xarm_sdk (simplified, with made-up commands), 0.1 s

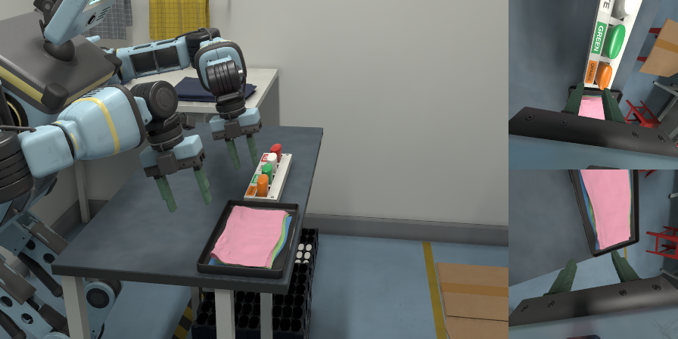R 513 -254 132, 28 1 -96, 96 0 28, 64. L 567 38 102, 23 0 -97, 97 1 23, 34. Base. Camera 843 -1302 642, -17 91 -38, 98 18 -2
right.set_servo_cartesian([512.8, -253.8, 131.7, 163.9, -0.4, 90.2])
right.set_gripper_position(496)
left.set_servo_cartesian([567.1, 37.7, 102.2, 166.6, 0.0, 90.5])
left.set_gripper_position(262)
base.move(0.0, 0.0, 0.0)

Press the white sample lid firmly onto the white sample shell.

right.set_servo_cartesian([497.3, -256.0, 144.4, 168.1, -0.7, 90.2])
right.set_gripper_position(543)
left.set_servo_cartesian([576.6, 76.2, 104.5, 170.8, -0.4, 90.2])
left.set_gripper_position(278)
